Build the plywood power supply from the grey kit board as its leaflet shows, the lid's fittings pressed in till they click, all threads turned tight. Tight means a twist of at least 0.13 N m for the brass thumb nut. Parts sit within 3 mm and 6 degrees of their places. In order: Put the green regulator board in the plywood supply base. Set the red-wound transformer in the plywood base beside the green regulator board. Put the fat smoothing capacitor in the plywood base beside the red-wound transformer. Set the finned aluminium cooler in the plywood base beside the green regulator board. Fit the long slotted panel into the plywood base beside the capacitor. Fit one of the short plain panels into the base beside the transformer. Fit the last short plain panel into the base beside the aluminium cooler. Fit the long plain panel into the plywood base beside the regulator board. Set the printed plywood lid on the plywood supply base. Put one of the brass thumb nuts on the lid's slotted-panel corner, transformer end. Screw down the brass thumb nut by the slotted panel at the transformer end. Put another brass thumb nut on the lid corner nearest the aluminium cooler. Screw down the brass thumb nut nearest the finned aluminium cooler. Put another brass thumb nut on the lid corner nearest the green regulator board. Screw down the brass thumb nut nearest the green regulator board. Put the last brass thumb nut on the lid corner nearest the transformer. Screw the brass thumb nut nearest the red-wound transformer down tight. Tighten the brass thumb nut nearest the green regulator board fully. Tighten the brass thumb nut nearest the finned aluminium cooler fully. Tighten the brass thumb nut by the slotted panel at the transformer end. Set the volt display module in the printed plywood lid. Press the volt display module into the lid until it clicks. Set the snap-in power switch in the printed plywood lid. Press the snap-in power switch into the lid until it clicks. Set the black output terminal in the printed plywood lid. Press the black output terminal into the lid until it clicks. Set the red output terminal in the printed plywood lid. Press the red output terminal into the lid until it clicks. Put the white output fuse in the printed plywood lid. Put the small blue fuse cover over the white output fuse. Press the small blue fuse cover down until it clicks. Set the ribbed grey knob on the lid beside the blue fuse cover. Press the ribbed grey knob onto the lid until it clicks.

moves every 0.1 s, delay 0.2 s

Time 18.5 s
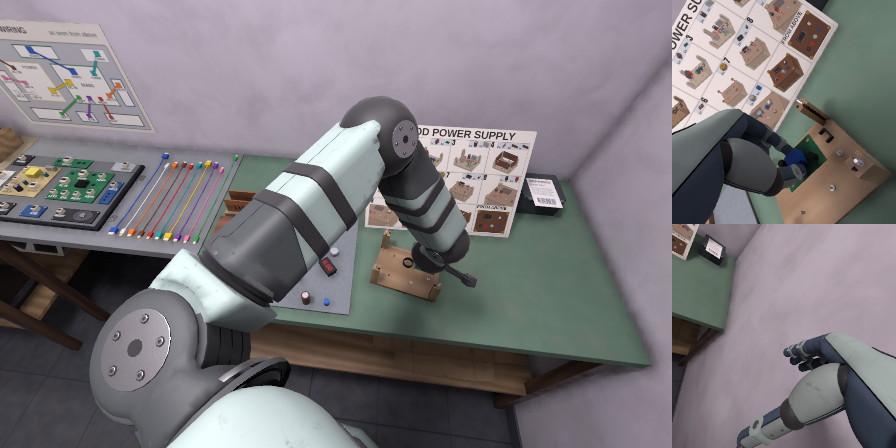C552 R631554207500600500568500573081t513490603i518589604m503590605r489590602e559502209 L552664351500600500468500405004t513471604i514447605m506462552r491464547e511557326 E543552

L497500501
hold
hold
hold
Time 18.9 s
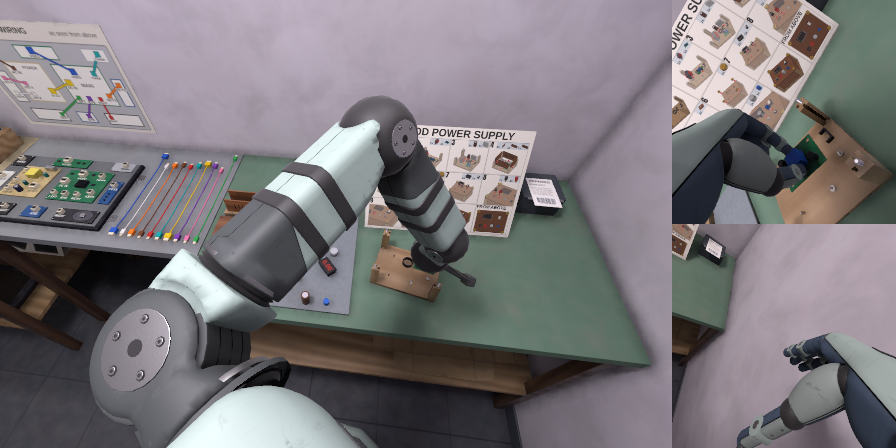C552 R631554207500600500568500573081t513490603i518589604m503590605r489590602e559502209 L552664351500600500468500405004t513471604i514447605m506462552r491464547e510557326 E543552

L499502500500498499500e500506502
L500506500e501510502
L501515500501498499500
L501523499501498499500
L500528500
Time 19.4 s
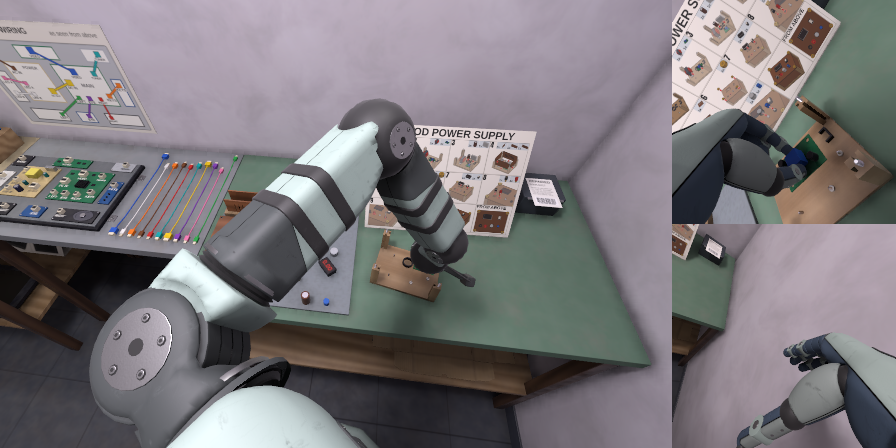C552 R631554207500600500568500573081t513490603i518589604m503590605r489590602e559502209 L552666351501600500469500405004t513471604i514447605m506462552r491464547e510559327 E543552

L499529500500499499500
L499524499
L499515499
L499506500
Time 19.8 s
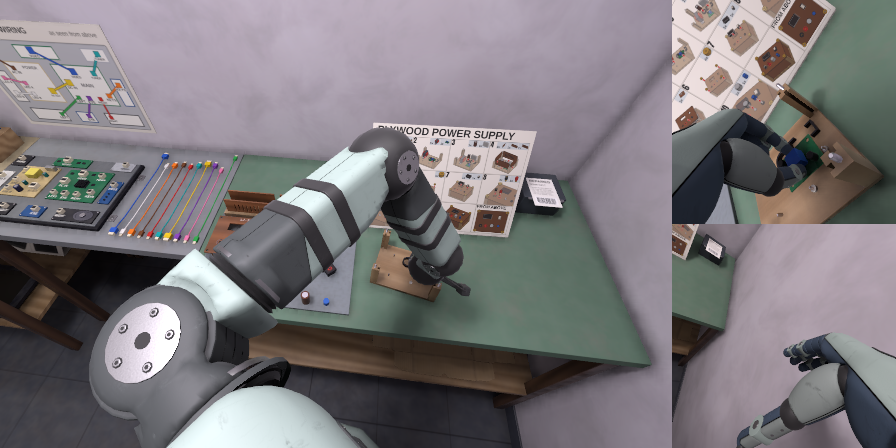C552 R631554207500600500568500573081t513490603i518589604m503590605r489590602e559502209 L553677351502600501471501404004t513471604i514447605m506462552r491464547e513569326 E543552

hold
hold
hold
L498500500
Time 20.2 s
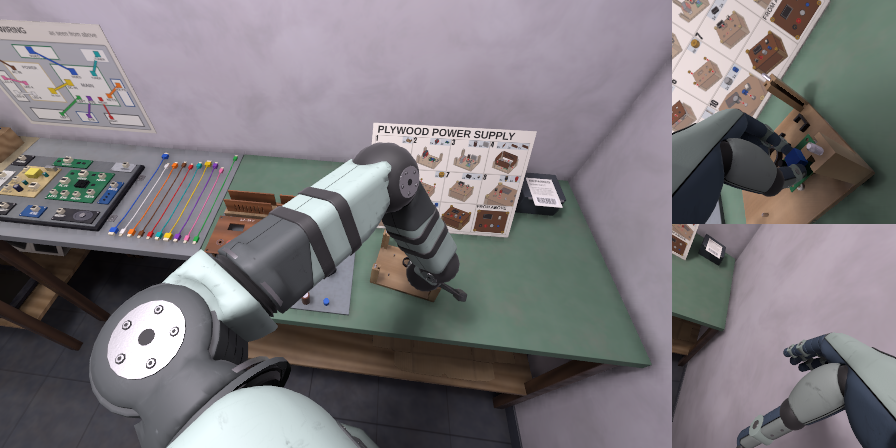C552 R631554207500600500568500573081t513490603i518589604m503590605r489590602e559502209 L553681351502600501471502404004t513471604i514447605m506462552r491464547e514572326 E543552

L498500501500501500500
L498502500
L498503500
L498504500
L499505500
L499505499
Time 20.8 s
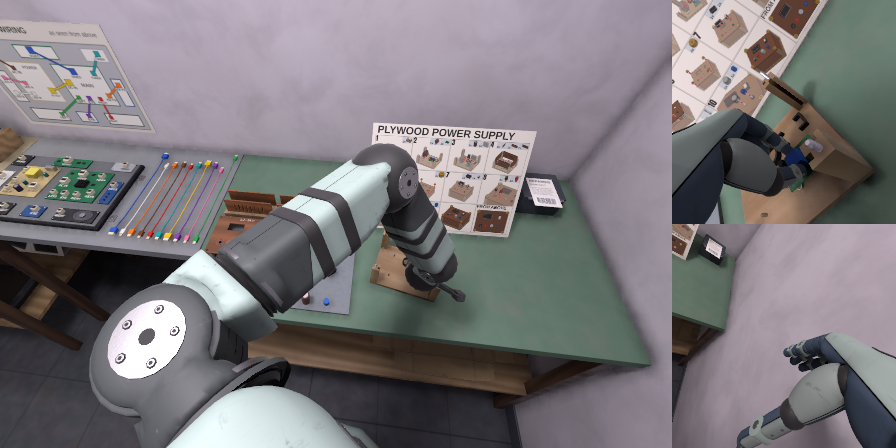C552 R631554207500600500568500573081t513490603i518589604m503590605r489590602e559502209 L552682351502600501471501404004t513471604i514447605m506462552r491464547e514573326 E543552

L499504499
hold
hold
hold
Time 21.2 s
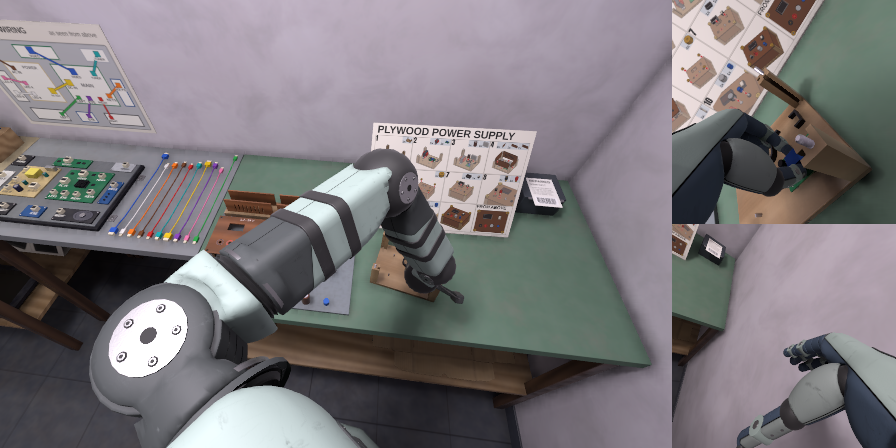C552 R631554207500600500568500573081t513490603i518589604m503590605r489590602e559502209 L552684351502600501471502404004t513471604i514447605m506462552r491464547e514575325 E543552

hold
Lt501495499i500505499
Lt500499500i500500501
Lt500501500i500499500
hold
Lt500501500i500499499
Lt500502500
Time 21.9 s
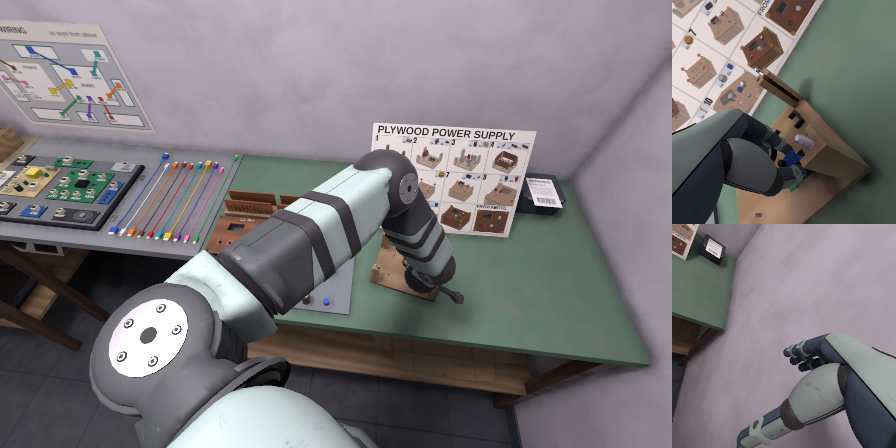C552 R631554207500600500568500573081t513490603i518589604m503590605r489590602e559502209 L553684352502600501471502404005t513472604i513446606m506462552r491464547e514575326 E543552

Lt500506500i500495500m500500501
Lt500513500i500489501m500501504r500501504
Lt500519499i500483500m500500505
Lt500518500i499484500m500500505r500500505
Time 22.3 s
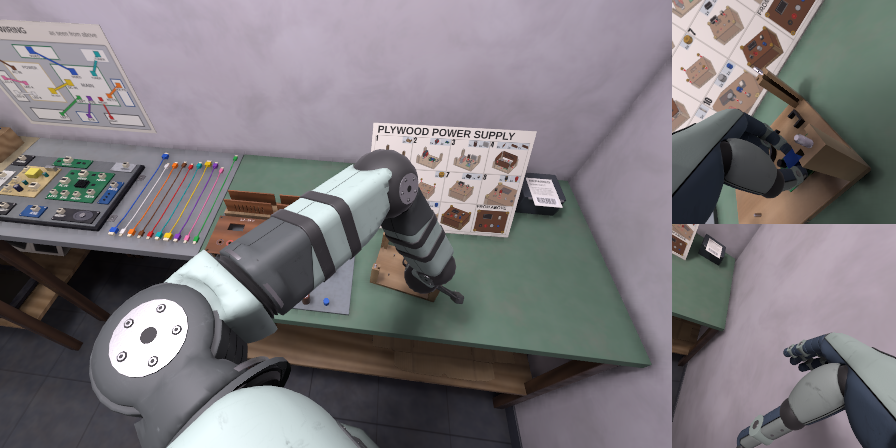C552 R631554207500600500568500573081t513490603i518589604m503590605r489590602e559502209 L553684351502600501471501404008t513474604i513445605m506462552r491464547e514575325 E543552

Lt500513500i499488500m500500505r500501505
Lm500501504
Li500499500m500501504r500501503
Lt500501500
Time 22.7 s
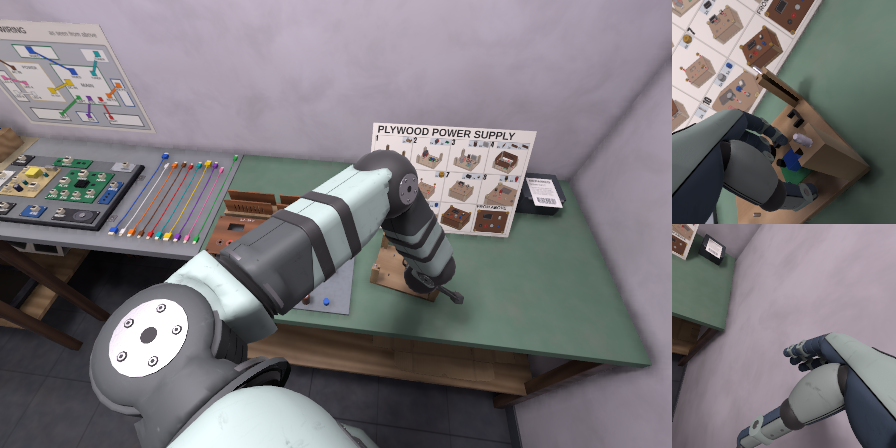C552 R631554207500600500568500573081t513490603i518589604m503590605r489590602e559502209 L552684351502600501471501404036t513493604i513426605m506463558r491465552e514575325 E543552

L499499500
L499497500
L499491500
L499483500
L498472501
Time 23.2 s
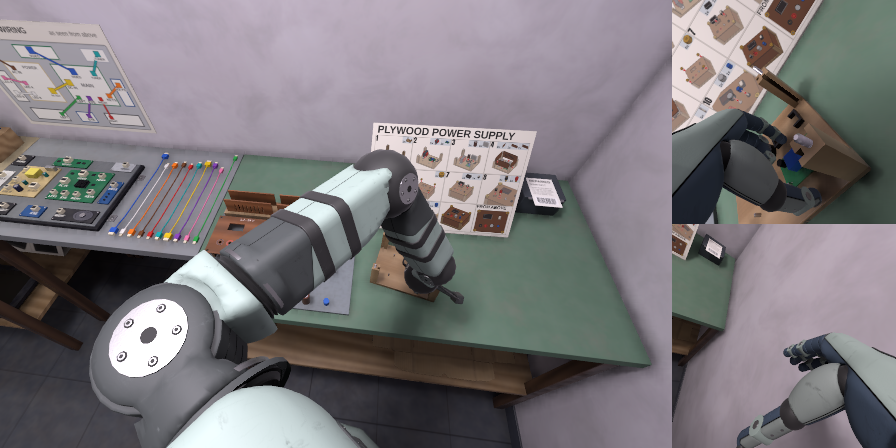C552 R631554207500600500568500573081t513490603i518589604m503590605r489590602e559502209 L552684351502600501470501404039t513496604i513425605m506464562r491466555e514575325 E543552

L497462501
L491461504500501500500
L480468510500503500500
L466480517500505500500
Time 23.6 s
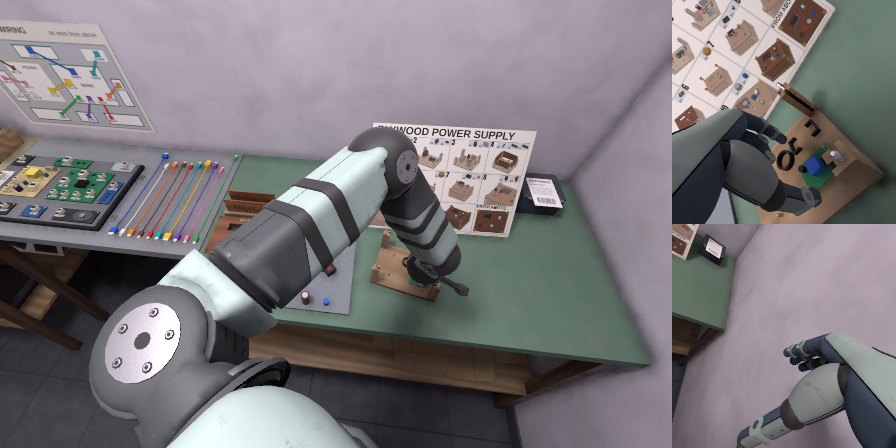C552 R631554207500600500568500573081t513490603i518589604m503590605r489590602e559502209 L552673352502600501471501404039t513496604i513426605m506464562r491466555e512565326 E543552

L455491523499507500500
L448498526499508500500
L445500528500509500500
L445501527500508500500e447496519
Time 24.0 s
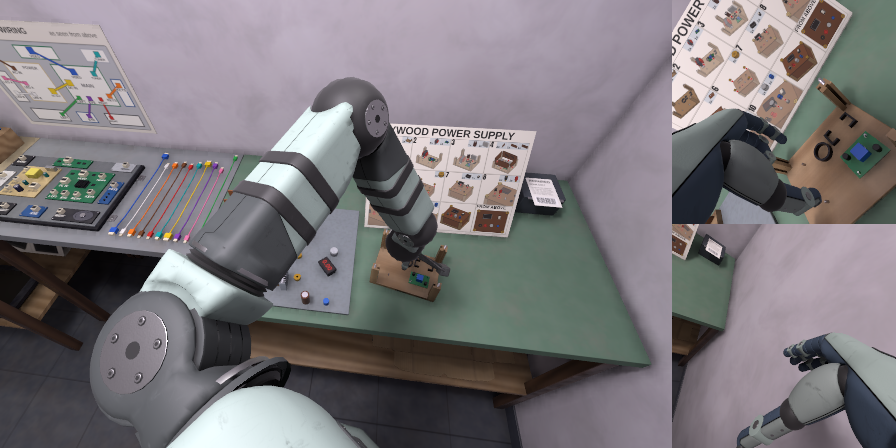C552 R631554207500600500568500573081t513490603i518589604m503590605r489590602e559502209 L540664358502600501464501407039t513496604i513425605m506464562r491466555e500554333 E543552

L446501526500508501500
L447500526500508501500
L445500527500509500500
L443500528499509500500
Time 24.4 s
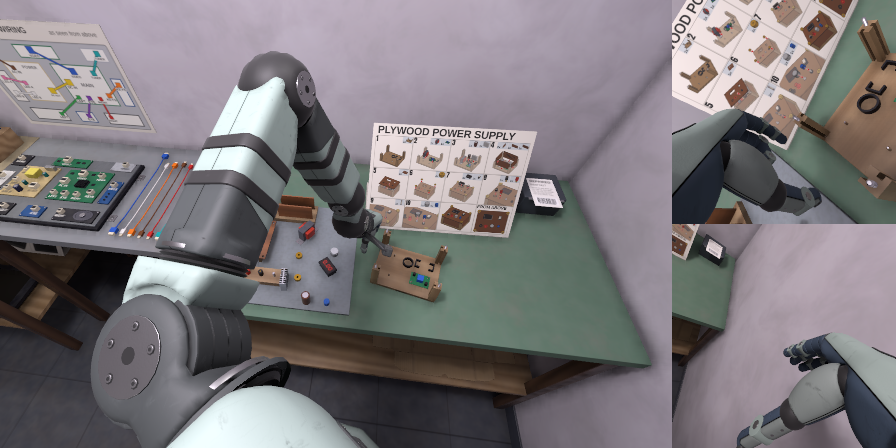C552 R631554207500600500568500573081t513490603i518589604m503590605r489590602e559502209 L517665369501600500454501411039t513496604i513425605m506464562r491466555e479551340 E543552

L443500528500509500500
L446500527500509500500
L450500524500508500500
L462499518500506500500
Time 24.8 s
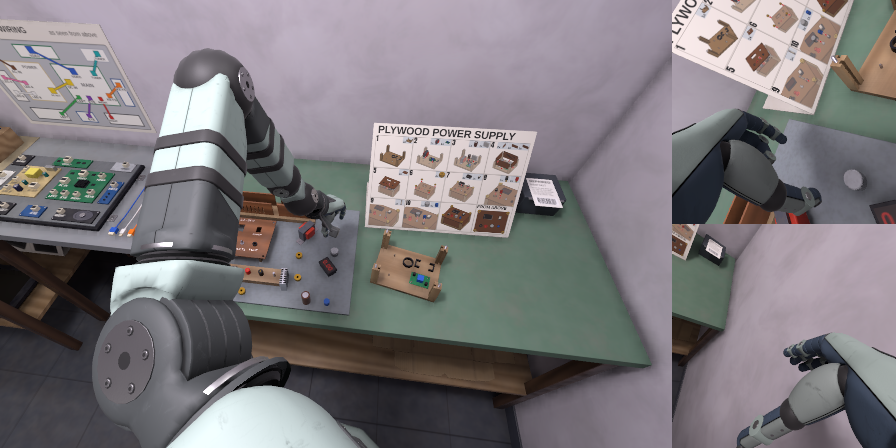C552 R631554207500600500568500573081t513490603i518589604m503590605r489590602e560502209 L493665380501600499443500418039t513496604i513425605m506464562r491466555e460552341 E543552

L477499511
L490499505501502501500
hold
L500499499500500500500
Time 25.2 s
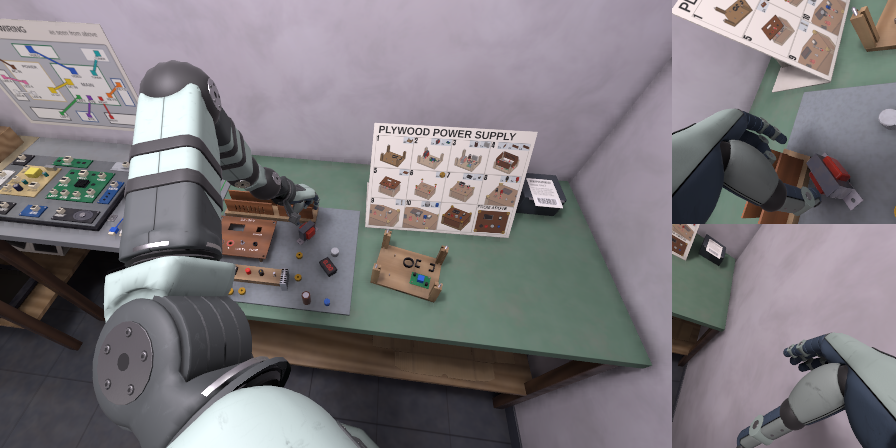C552 R631553207500600500568500573081t513490603i518589604m503590605r489590602e560503209 L477665388501600499436500423039t513496604i513425605m506464562r491466555e450555341 E543552

hold
hold
L500504497
L501509496501499500500
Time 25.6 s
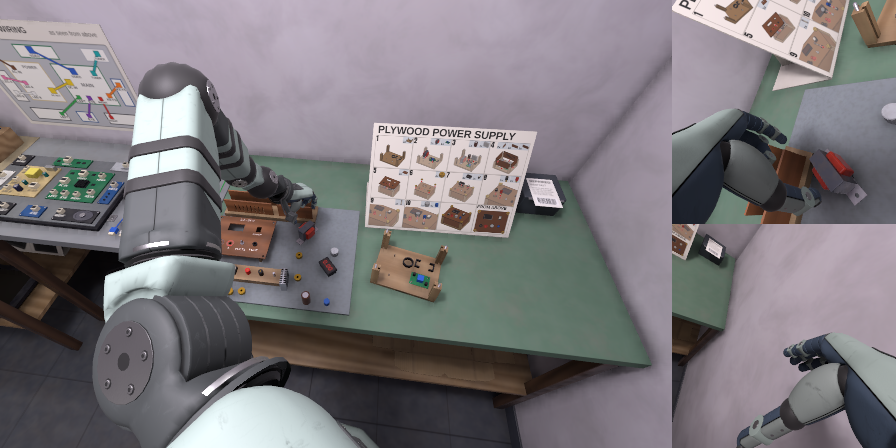C552 R631554207500600500568500573081t513490603i518589604m503590605r489590602e560503209 L476665389500600499435499424039t513496604i513425605m506464562r491466555e450555341 E543552

L501516496
L501521497500499500500
L501524498
L500524498
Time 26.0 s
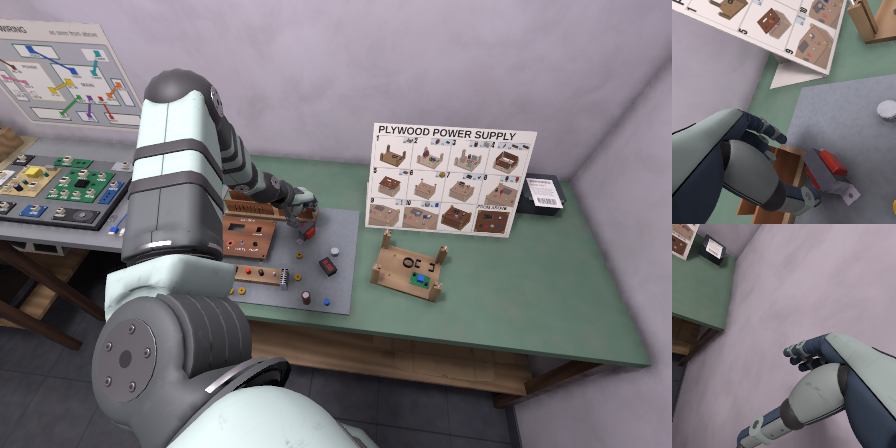C552 R631554207500600500568500573081t513490603i518589604m503590605r489590602e560502209 L477669388500600500436500423039t513496604i513425605m506464562r491466555e450559342 E543552

L500517499
L500510499
L500504499
hold
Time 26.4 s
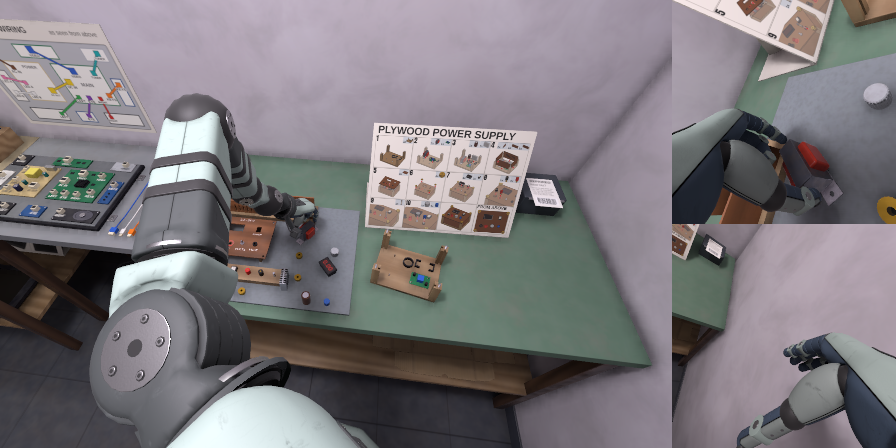C552 R631554207500600500568500573081t513490603i518589604m503590605r489590602e560502209 L477679387500600499436499423039t513496604i513425605m506464562r491466555e452567343 E543552

hold
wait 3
L501499498
hold
hold
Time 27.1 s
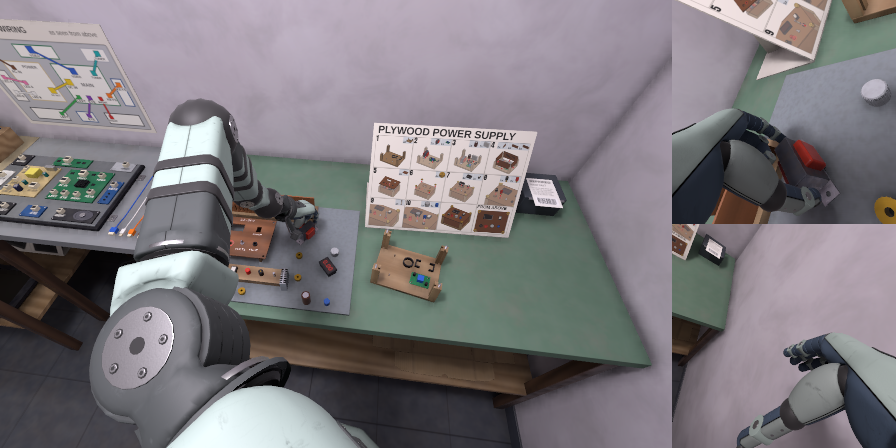C552 R631554207500600500568500573081t513490603i518589604m503590605r489590602e560503209 L477680387500600500436500423039t513496604i513425605m506464562r491466555e452569343 E543552

hold
Lt500496500i500504500
Lt500494500i500506500
Li500506500
Lt500496500i500506500
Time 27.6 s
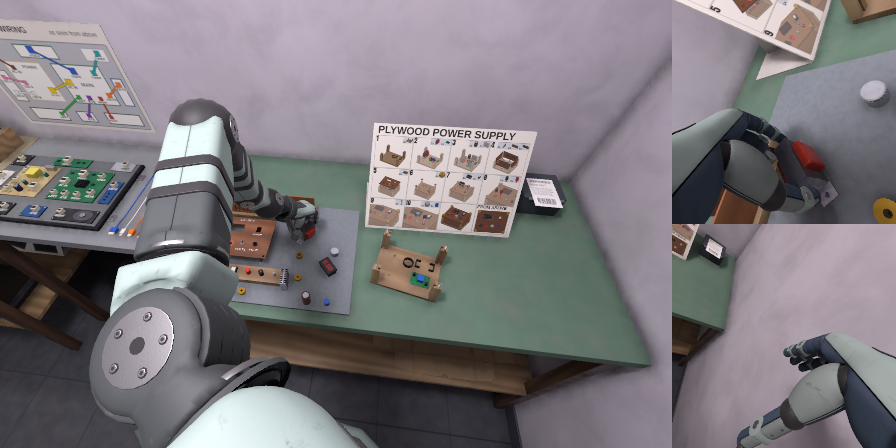C552 R631554207500600500568500573081t513490603i518589604m503590605r489590602e560503209 L477680387500600500436500423037t513495604i513427605m506464562r491466555e452569343 E543552

Lt500496500i500505500
Lt500496500i500501500
Lt501494500i501506500
Lt501482498i502518497m500500498r500500498
Lt502472494i503529493m500500497
Lt502469492i503531491r500500498
L500498499t503468491i504532490m500500497r500500498
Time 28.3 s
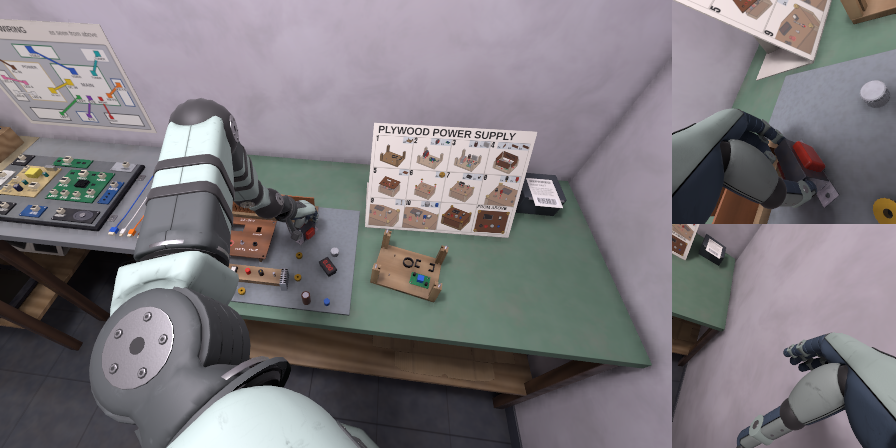C552 R631554207500600500568500573081t513490603i518589604m503590605r489590602e560502209 L477680387500600500436500423028t513489604i513433605m506463561r491466554e452569343 E543552

L500497499m500500497r500500498
L500492499r500500498
L500484498m500500497r500500498
L500472499
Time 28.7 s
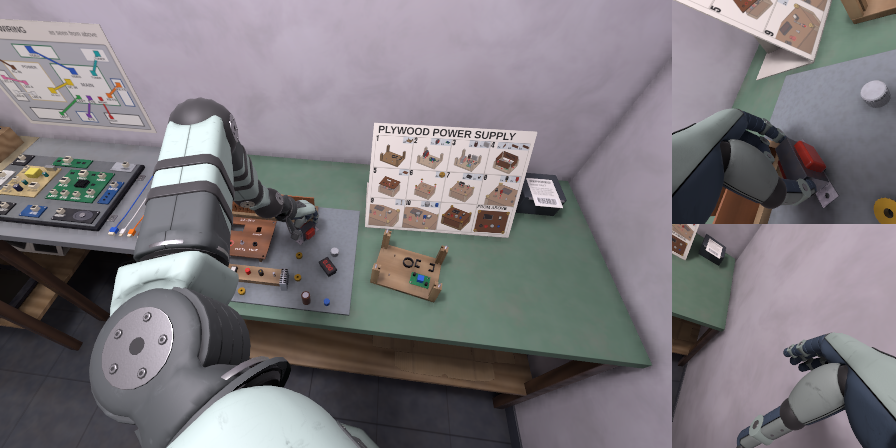C552 R631554207500600500568500573081t513490603i518589604m503590605r489590602e560502209 L477680387500600499436500423027t512488605i516434606m506463558r491466552e452568343 E543552

L501458499m500500497r500500498
L507453496501499500500e495459490
L516457491501497500500t506468491i499532489r500499498
L529470485500495500500m500499499r500499498
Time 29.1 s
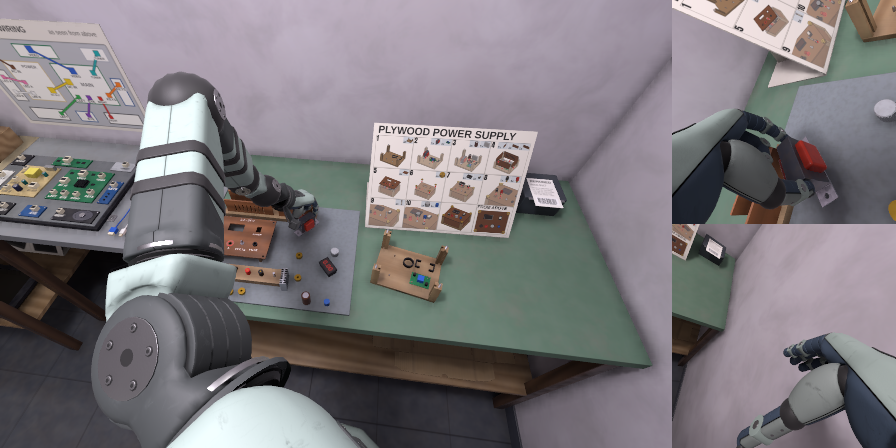C552 R631553207500600500568500573081t513490603i518589604m503590605r489590602e560502208 L477667387500600500436500423026t511488604i518434606m506463555r491466550e451559341 E543552

L541484481500493500500
L549494478500492501500
L551498477500491501500i505531490r500499499
L554498476500491500500
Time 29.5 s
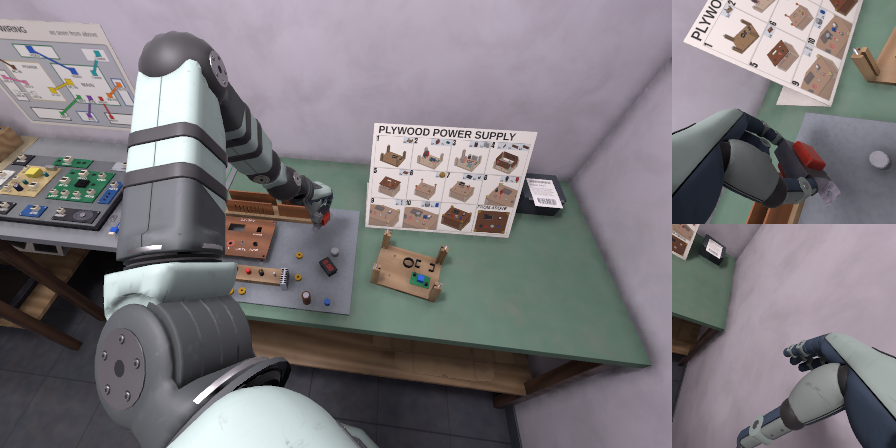C552 R631554207500600500568500573081t513490603i518589604m503590605r489590602e560503209 L491657381501600500443500418027t515488605i511434605m506463553r491465548e456546339 E543552

L555498474500491500500
L554498474500490500500
L553498474500490499500
L549499477500491499500
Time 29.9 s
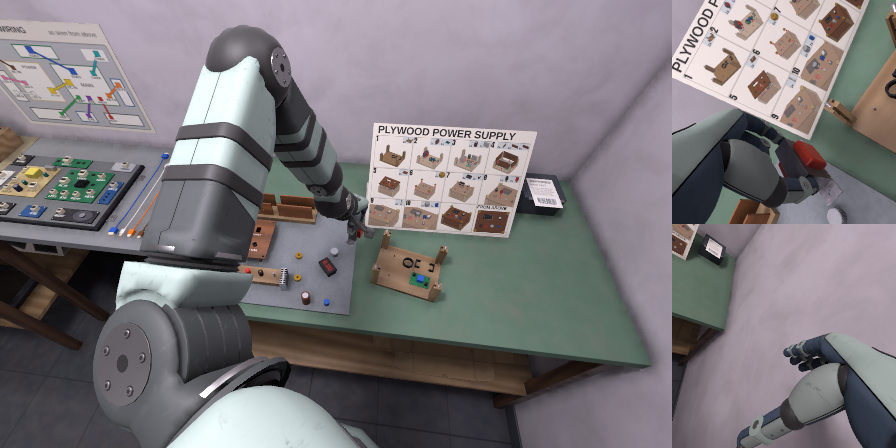C552 R631554207500600500568500573081t513490603i518589604m503590605r489590602e559502208 L514657372500600500454500411027t515488605i513434605m506462553r491464547e474544337 E543552

L544501480501492500500t500468490e541511487
L532502485500494500500e531512490
L516502492500496500500
L503500498
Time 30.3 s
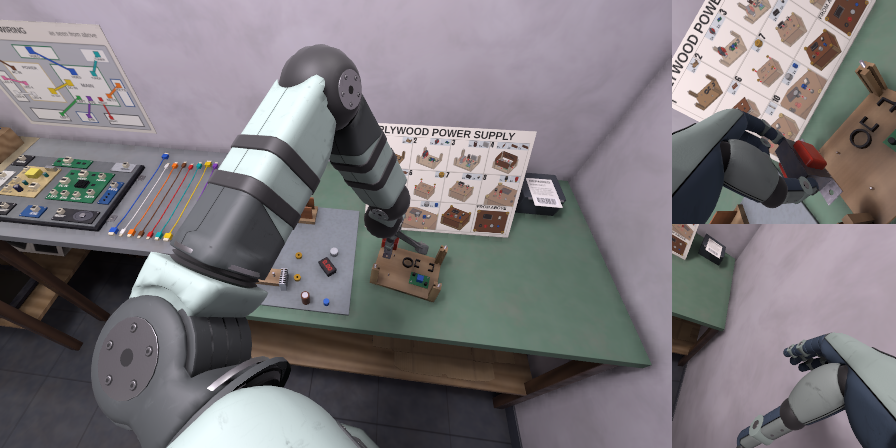C552 R631554207500600500568500573081t513490603i518589604m503590605r489590602e559502209 L534658363500600500466500406027t515488605i513434605m506462553r491464547e494547333 E543552

hold
hold
hold
hold
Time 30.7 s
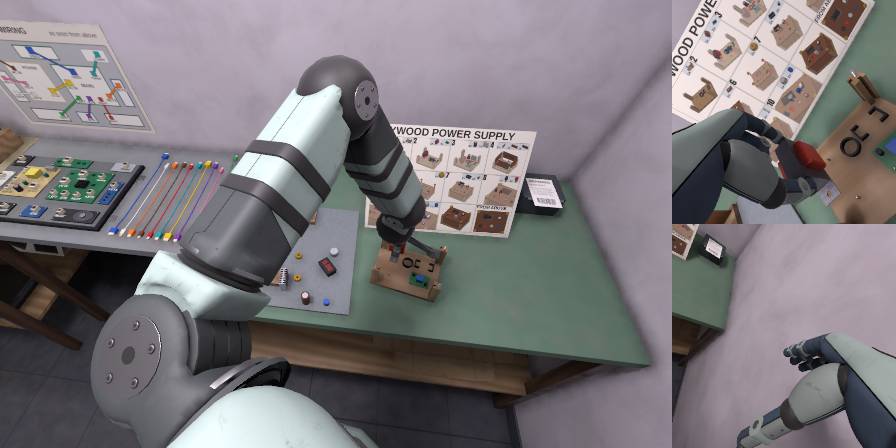C552 R630554207500600500568500573081t513490603i518589604m503590605r489590602e559502209 L537659362500600500468500405027t514488604i513434605m506462553r491464547e499549331 E543552

hold
L499501500
L499506500499499501500
L499515500
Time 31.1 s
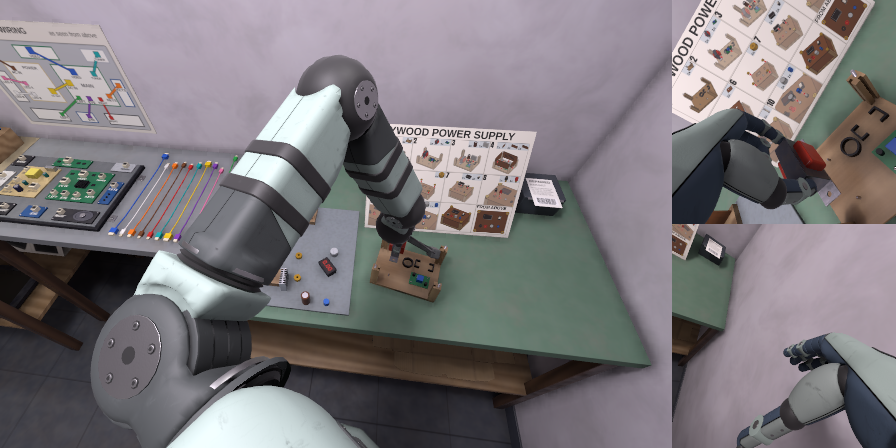C552 R631554207500600500568500573081t513490603i518589604m503590605r489590602e559502209 L536659362500600500468500405027t514488604i513434605m506462553r491464547e499549331 E543552

L500524500499499501500
L500529499499500501500
L500529499
L499522499
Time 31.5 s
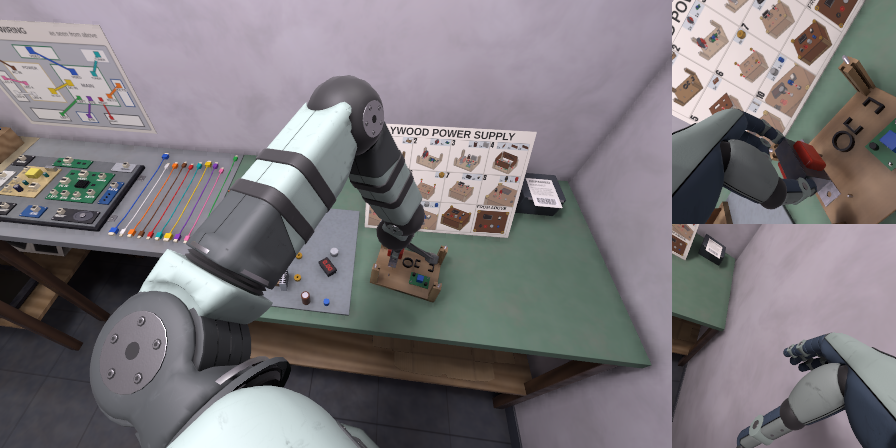C552 R631554207500600500568500573081t513490603i518589604m503590605r489590602e559502209 L537667363498600498469498405027t513488604i513434605m506462553r491464547e501554332 E543552

L498513499
L499505499
hold
hold
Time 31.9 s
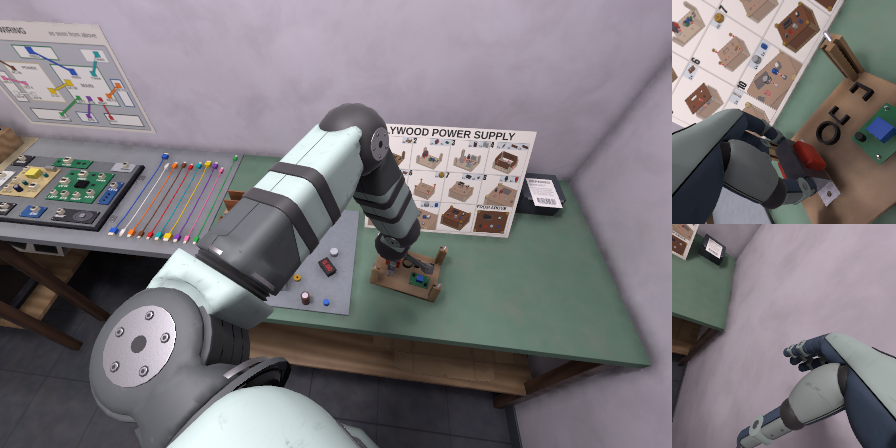C552 R630554207500600500568500573081t513490603i518589604m503590605r489590602e559502209 L536676362498600498469498405027t513488604i513434605m506462553r491464547e503563332 E543552

hold
L499498500
hold
L498498500
L498498499501500501500
hold
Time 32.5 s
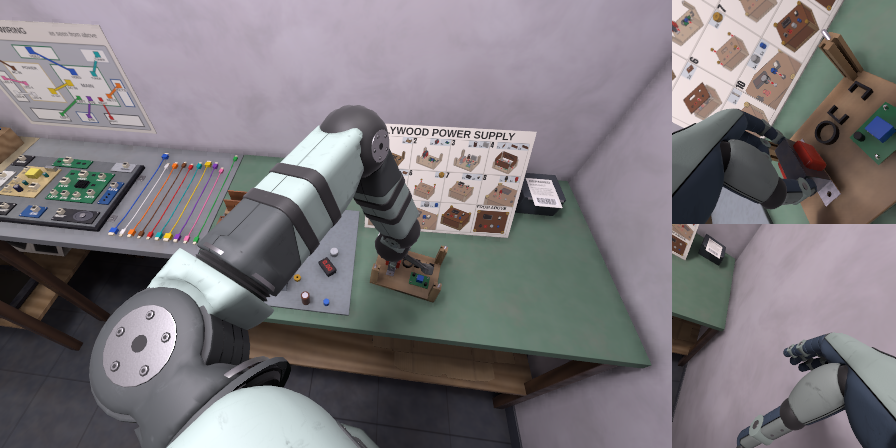C552 R631554207500600500568500573081t513490603i518589604m503590605r489590602e559502209 L537677363498600498469498405027t513488604i513434605m506462553r491464547e504564332 E543552

L499498499500500500500
hold
hold
hold
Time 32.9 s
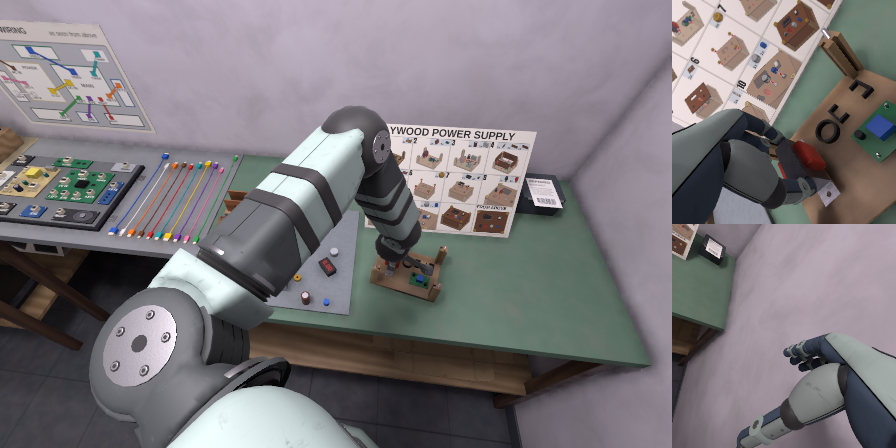C552 R631554207500600500568500573081t513490603i518589604m503590605r489590602e559502209 L536677363497600499469498405027t513488604i513434605m506462553r491464547e504564332 E543552

hold
hold
L499498500
hold
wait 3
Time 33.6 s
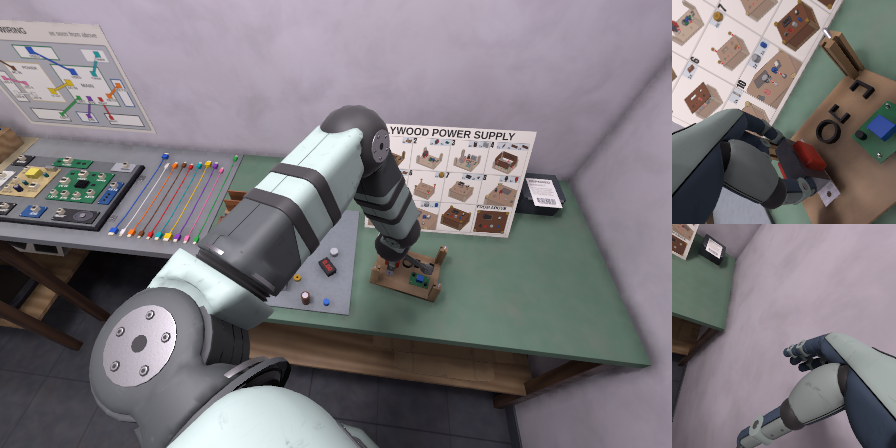C552 R631554207500600500568500573081t513490603i518589604m503590605r489590602e559502209 L536677363498600499469498405027t513488604i513434605m506462553r491464547e504564332 E543552

hold
L499499499
L499501499
L499503499
L499504500
L499504500
L499503499
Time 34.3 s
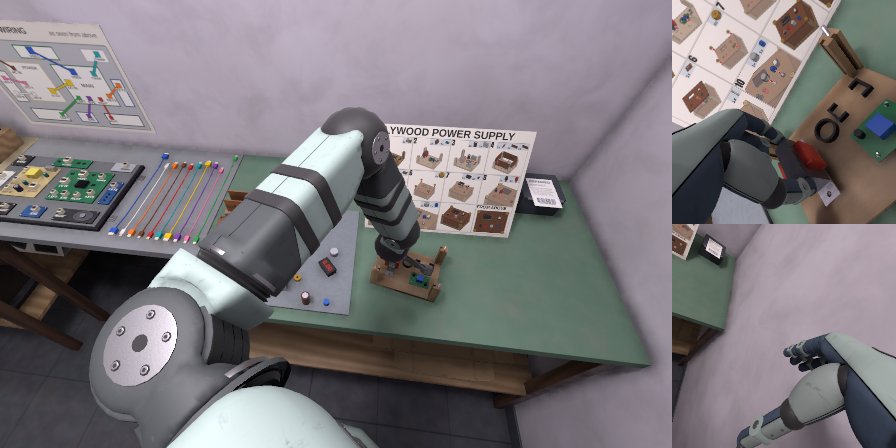C552 R631554207500600500568500573081t513490603i518589604m503590605r489590602e559502209 L536678363498600499469498405027t513488604i513434605m506462553r491464547e504565332 E543552

L499502499
hold
hold
hold
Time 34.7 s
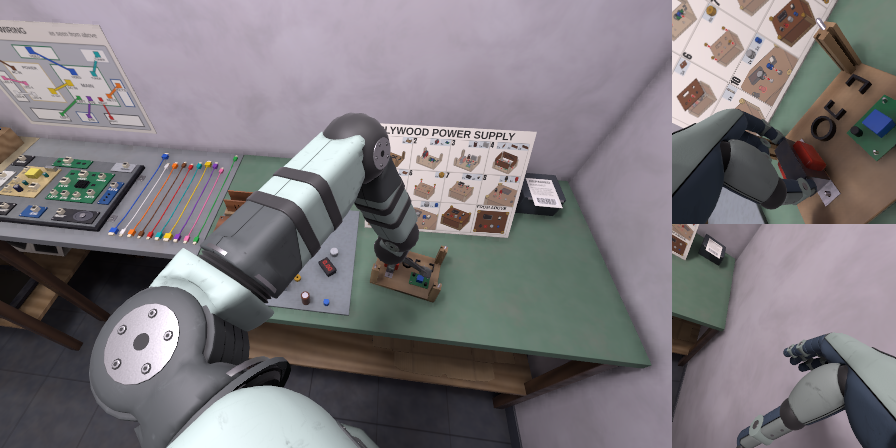C552 R631554207500600500568500573081t513490603i518589604m503590605r489590602e559502209 L536680363498600499469498405027t513488604i513434605m506462553r491464547e504567332 E543552

L499501500t501475494i502524494
Lt500491499i500508499
L499500499t500501500i500499500
L499500499
hold
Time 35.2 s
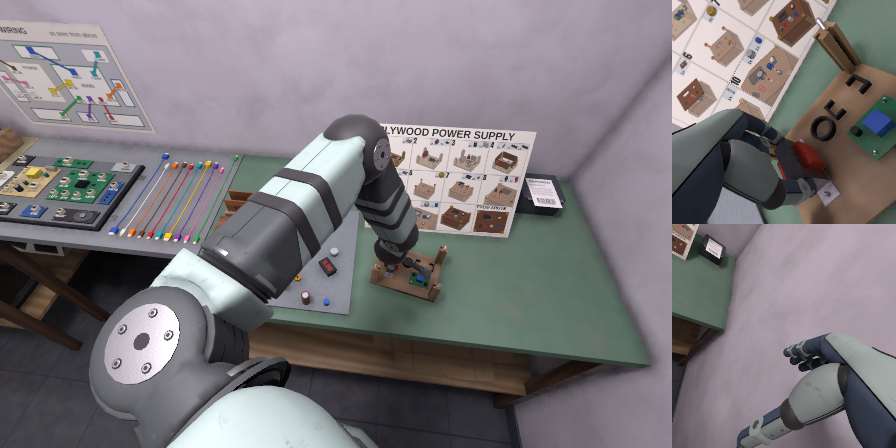C552 R631554207500600500568500573081t513490603i518589604m503590605r489590602e559503209 L536680363498600499469498405028t513489604i513434605m506462553r491464547e505567332 E543552

Lt500501500i501500500
Lt500502500i500498500
Lt500507499i500493500m500501503r500501502
Lt500506500i500492500m500500505r500502505
Lt500503500i500496500m500500505r500502506
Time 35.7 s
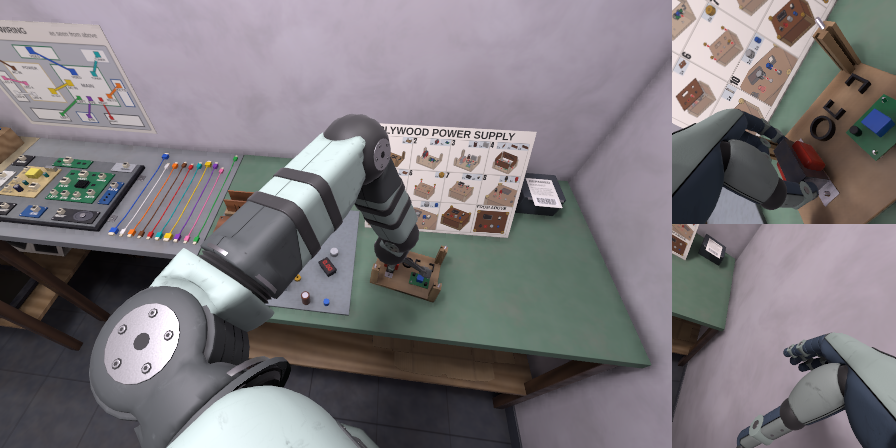C552 R631554207500600500568500573081t513490603i518589604m503590605r489590602e559503209 L536680363498600499469498405032t513491604i513431605m506462553r491464547e505567332 E543552

Lt500499500i499500500m500500505r500501505
L499498500i500503500m500500504r500500504
L499495500i500502500m500501504
L499488500i500501500
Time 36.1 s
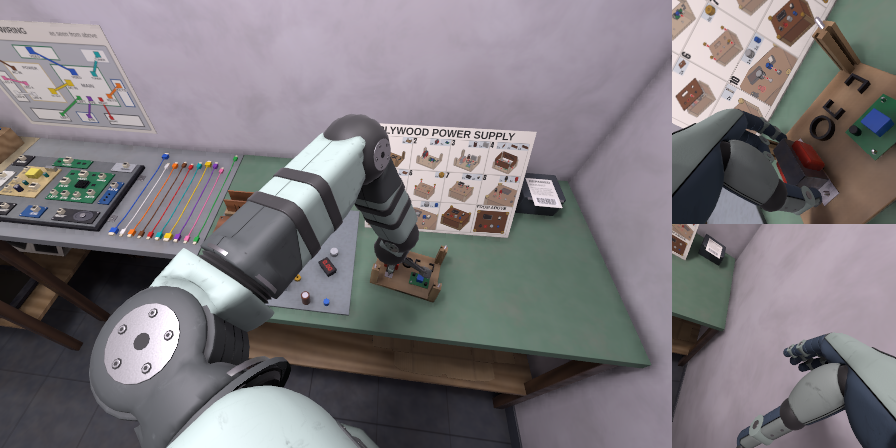C552 R631554207500600500568500573081t513490603i518589604m503590605r489590602e559502209 L536680363497600499469498405039t513496604i513425605m506463559r491466553e504567332 E543552

L499480499r500500501
L499470499
L498465500
L499472500
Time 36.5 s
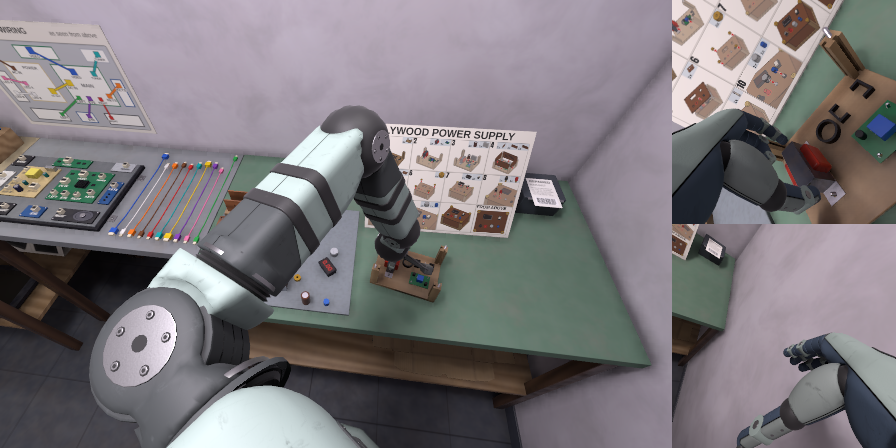C552 R631554207500600500568500573081t513490603i518589604m503590605r489590602e559502209 L536675363498600499469498405036t513494604i513427605m506464562r491466555e504563332 E543552

L499485499
L499494500
hold
L499500500
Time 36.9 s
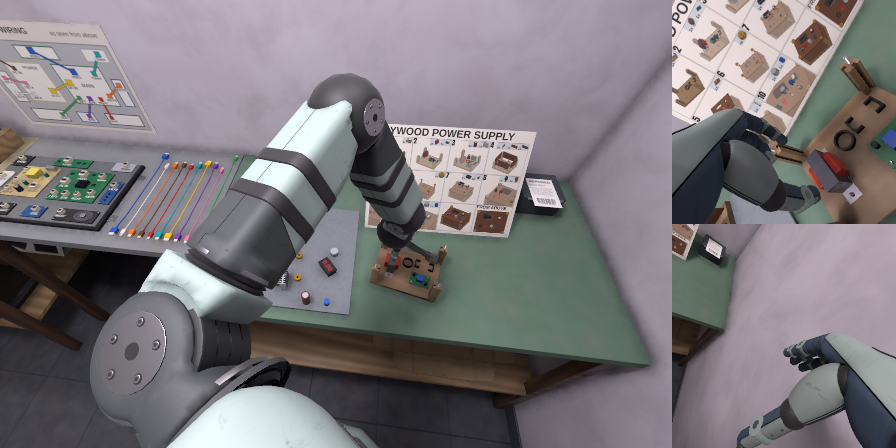C552 R631554207500600500568500573081t513490603i518589604m503590605r489590602e559503209 L536665363498600499469498405036t513494604i513427605m506464562r491466555e501553332 E543552

hold
hold
hold
Li500499500
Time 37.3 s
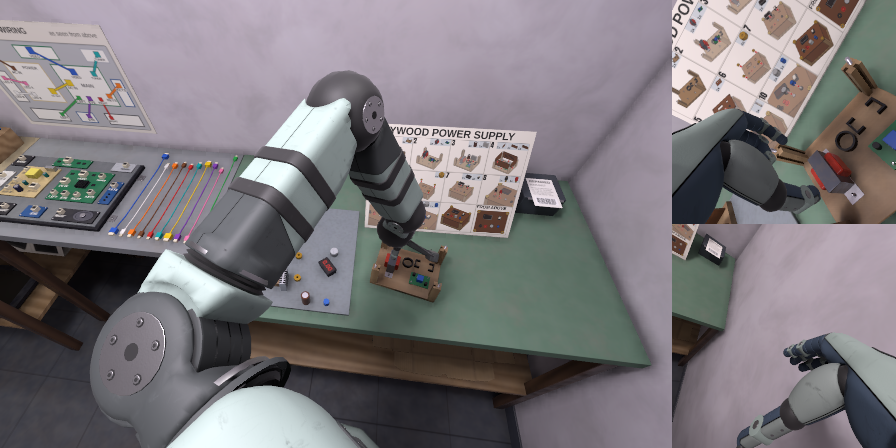C552 R631554207500600500568500573081t513490603i518589604m503590605r489590602e559503209 L536664363498600498469498405036t513494604i513427605m506464562r491466555e501553331 E543552

Lt500504501i502495501m499499510
Lt500510501i504489501m498488529
Lt500514499i505487499m499463540
Lt500512498i506490498m500451532
Lm501458515
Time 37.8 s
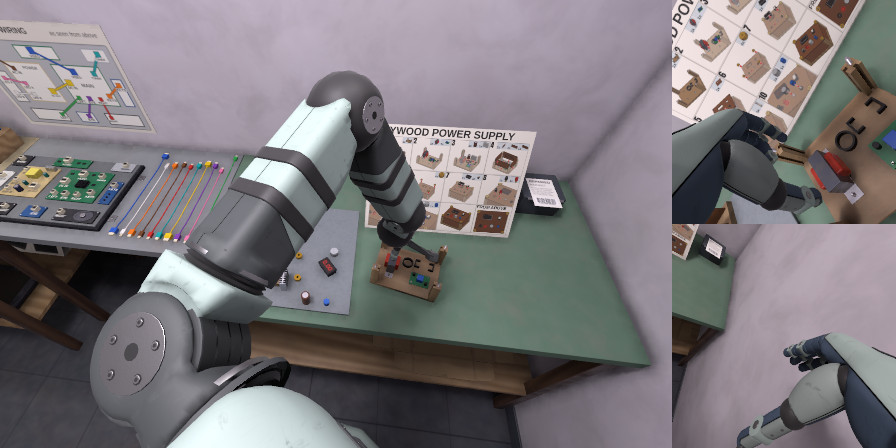C552 R631554207500600500568500573081t513490603i518589604m503590605r489590602e559502209 L536664363498600499469498405043t513498605i514421606m505463574r491466555e501553331 E543552

Lm501476502
hold
Li500499500
hold
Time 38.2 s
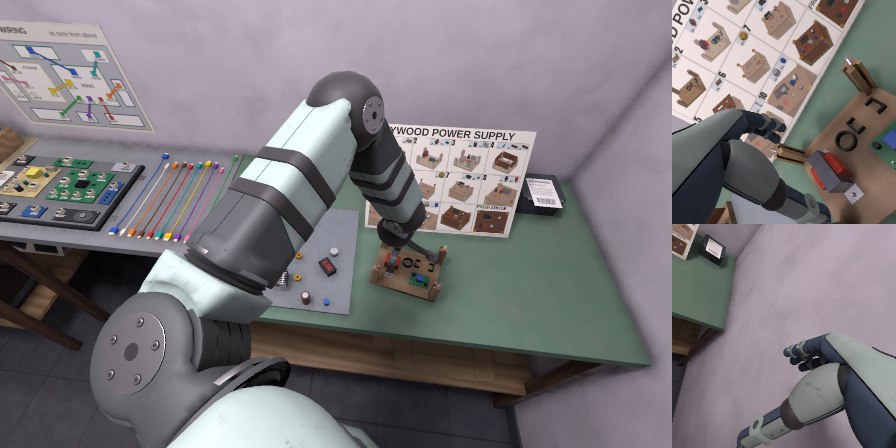C552 R631554207500600500568500573081t513490603i518589604m503590605r489590602e559502209 L536664363498600499469498405081t513510603i520412604m505414606r491466555e501553331 E543552

hold
L495499498500502499500t500491501i500508501m501504500
L489499495500506499500t500488501i500511501m501507500
L476500489500514499500t500486501i500512501m500510500
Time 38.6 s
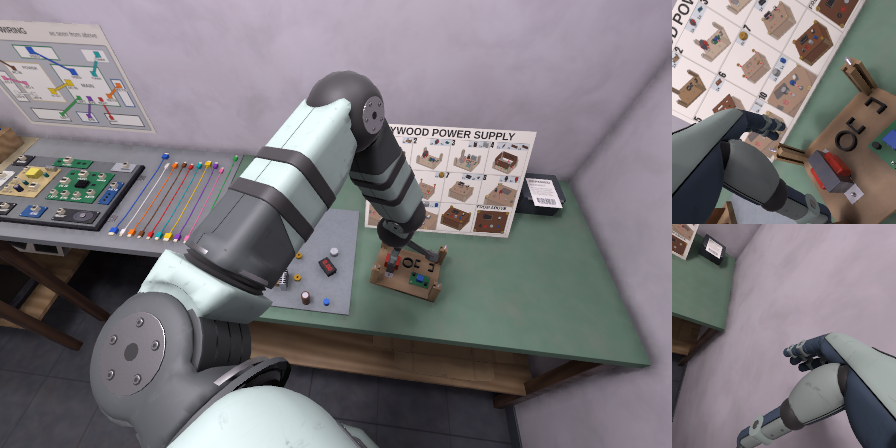C552 R631554207500600500568500573081t513490603i518589604m503590605r489590602e559502209 L536664363498600499469498405081t513510603i520410604m505411605r491466555e501553331 E543552

L462500484500521500500t500488500i500510500m500511500
L452500479500527499500t500488500i500510500m500511500
L448500477500530499500t500488500i500511500m500511500e443496518
L446501476499531499500t500493500i500511500m500511500e439502516
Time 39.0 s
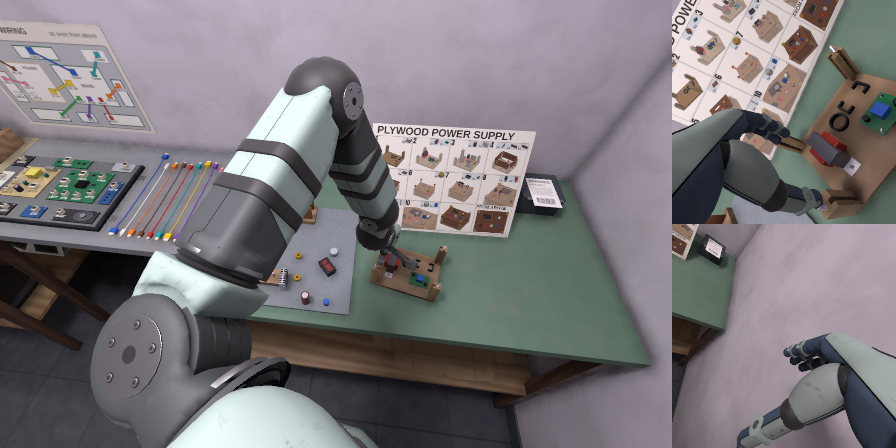C552 R631554207500600500568500573081t513490603i518589604m503590605r489590602e559502209 L527664359498600499452498413061t513496604i520424606m505421605r491466555e492550334 E543552

L447500476499532499500t500495500i500505500m500512500
L447499476500533498500t500497500i500505500m500505500
L448499475500533498500t500497500i500503500m500505500
L451500476500531498500t500499500i500502500m500501500
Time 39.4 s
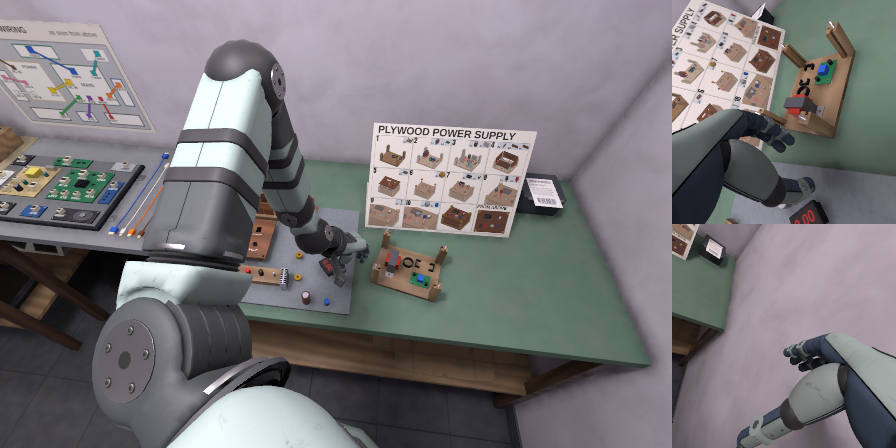C552 R631553207500600500568500573081t513490603i518589604m503590605r489590602e560502209 L505665348498600499419498441038t513486604i520436605m505434605r491466555e469549340 E543552

L456500479500528499500t500490499i499506499m500506499r500500499
L467500485500520499500t500499500i500501500m500501500r501500500
L481500491500512500500t500494499i500504499m500504499
L492500496500505500500t500503500i500498500m500498500r500500501
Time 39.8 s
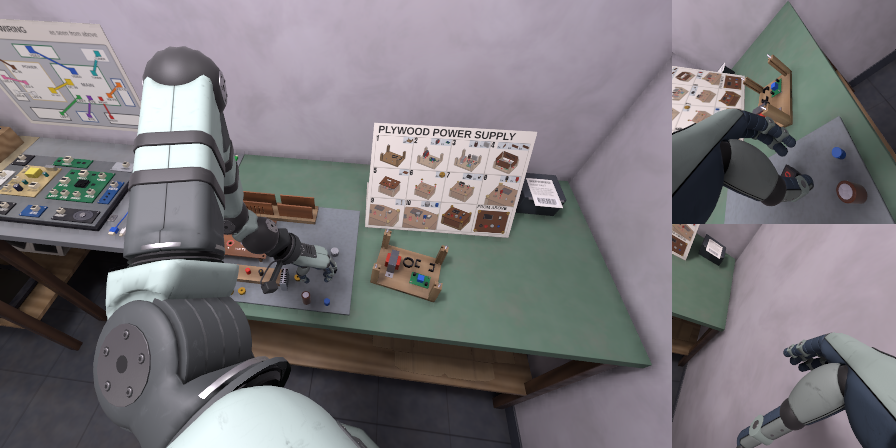C552 R631553207500600500568500573081t513490603i518589604m503590605r489590602e560503209 L485665339500600499402500482031t513482604i520439605m505439605r491466555e453551340 E543552

hold
Lm500498501
Lt500502501
hold
